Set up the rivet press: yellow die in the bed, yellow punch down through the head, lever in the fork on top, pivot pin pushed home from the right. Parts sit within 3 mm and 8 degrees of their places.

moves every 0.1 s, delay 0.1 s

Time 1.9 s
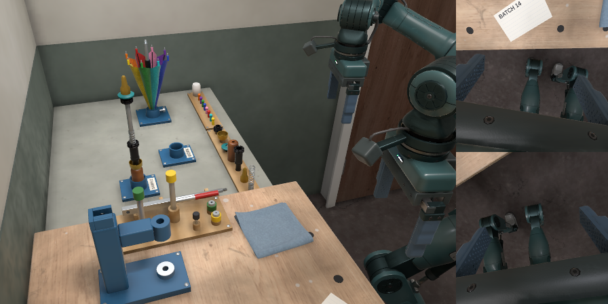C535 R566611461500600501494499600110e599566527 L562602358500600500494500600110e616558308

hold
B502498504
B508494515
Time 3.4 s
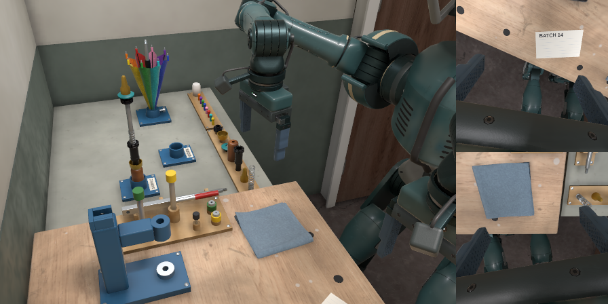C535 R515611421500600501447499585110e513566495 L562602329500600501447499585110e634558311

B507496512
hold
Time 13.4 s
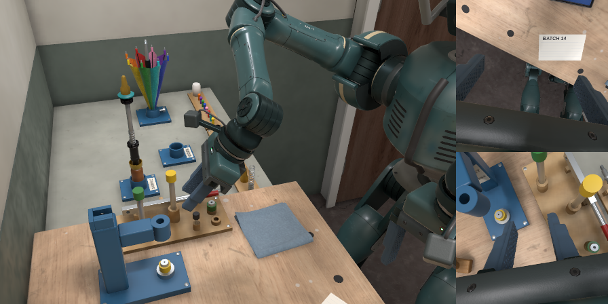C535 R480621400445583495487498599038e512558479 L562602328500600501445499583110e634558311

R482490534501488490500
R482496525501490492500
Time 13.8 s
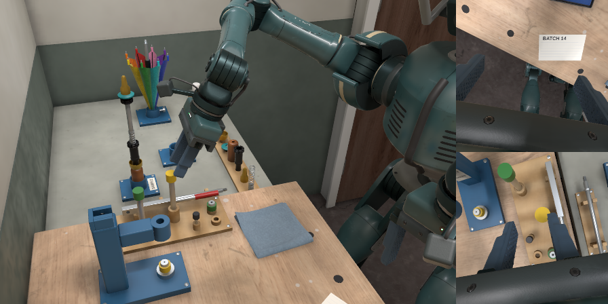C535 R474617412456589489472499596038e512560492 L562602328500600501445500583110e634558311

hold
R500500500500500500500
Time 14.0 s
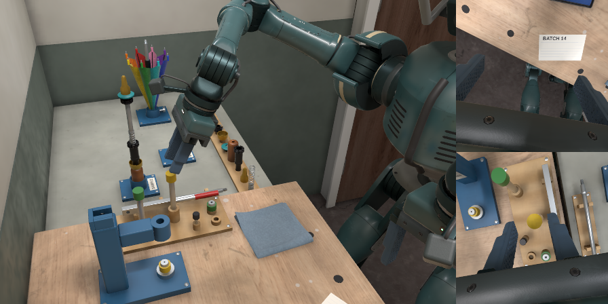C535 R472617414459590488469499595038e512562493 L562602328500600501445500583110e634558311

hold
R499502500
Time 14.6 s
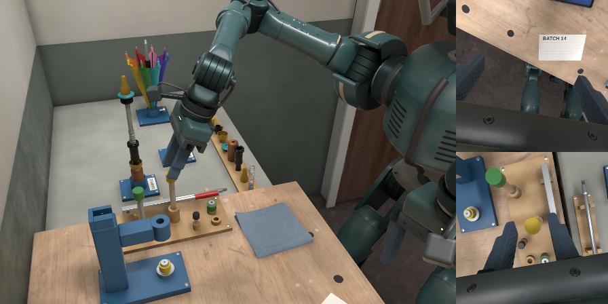C535 R470622414459590488470498595038e512562493 L562602328500600500445500583110e634558311

R496510498500500500500
hold
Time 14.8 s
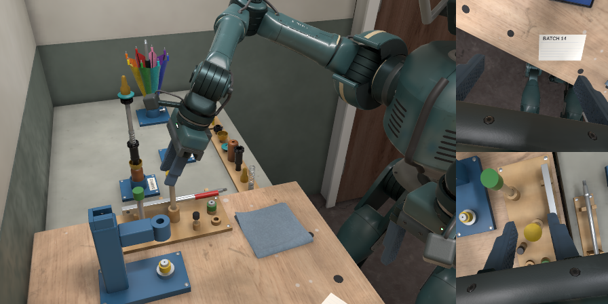C535 R469625413459590489470498595038e511564491 L562602328500600500445500583110e634558311

R500500500
R500500501500500500472
hold
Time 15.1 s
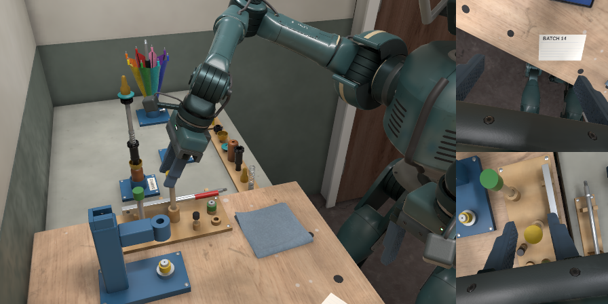C535 R469625413459590489470498595038e511564491 L562602328500600500445500583110e634558311

R500500500
hold
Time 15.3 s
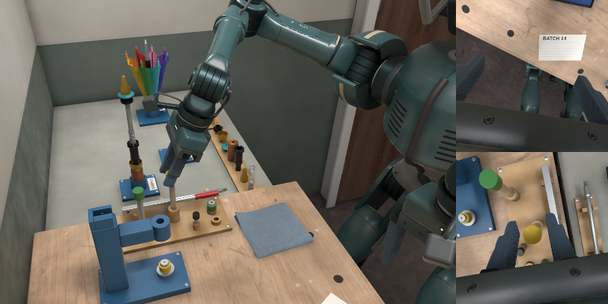C535 R469625413459590489470498595025e511564491 L562602328500600501445500583110e634558311

hold
hold
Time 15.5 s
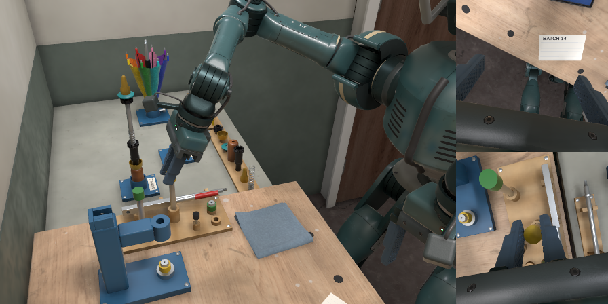C535 R469625413459590489470498595020e511564491 L562602328500600501445500583110e634558311

hold
hold
R500487500
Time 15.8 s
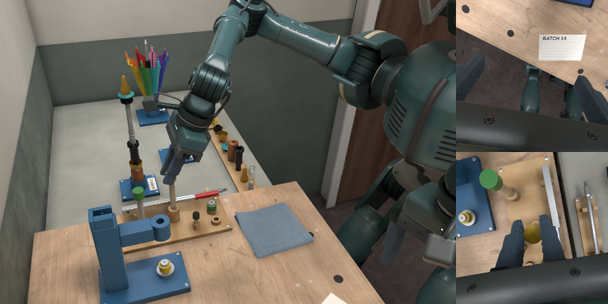C535 R469625413459590489470498595020e511564491 L562602328500600501445500583110e634558311

R500473500
R501463499
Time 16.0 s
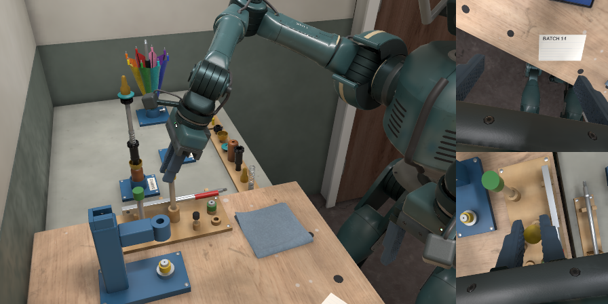C535 R469620413459591489470498595020e511562491 L562602328500600501445500583110e634558311

R501459497500501500500
R501454492500504500500
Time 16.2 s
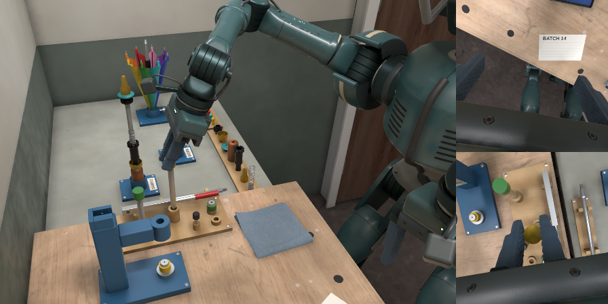C535 R469612413459591489470498595020e512560491 L562602328500600501445500583110e634558311

R501451486500508500500e508477478
R501452478500510500500e508476468
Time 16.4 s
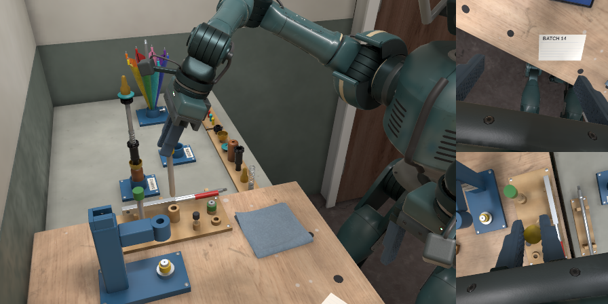C535 R469604411459591490474498596020e513558489 L562602328500600500445500583110e634558311

R500457470500510500500e509479459
R499469460500509500500
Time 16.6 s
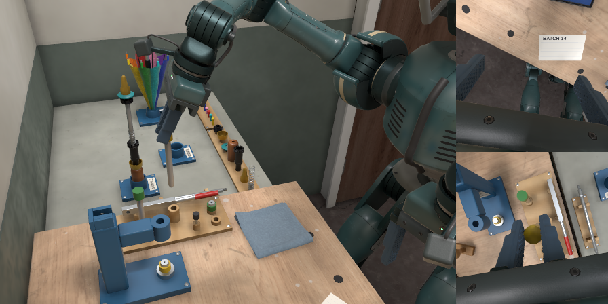C535 R469592404458591494483498599020e515550478 L562601328500600500445500583110e634557311

R499481453500508501500
R499492450500507501500
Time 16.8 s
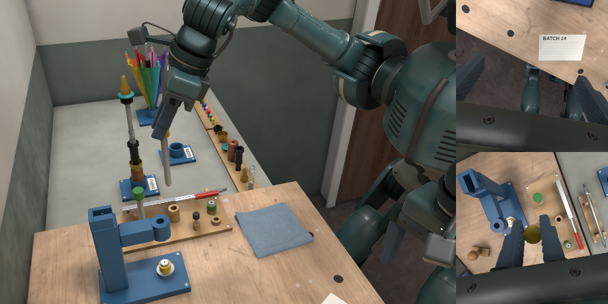C535 R469588394458591497489498599020e517549466 L562602328500600500445500583110e634558311

R499498452499506500500
R500502462499504500500
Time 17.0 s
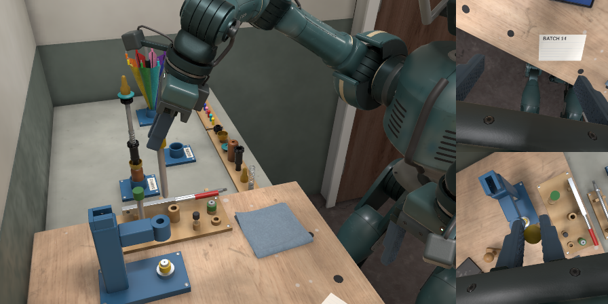C535 R469587387457590499493498600020e519549459 L562602328500600500445500583110e634558311

R500503474
R499502487
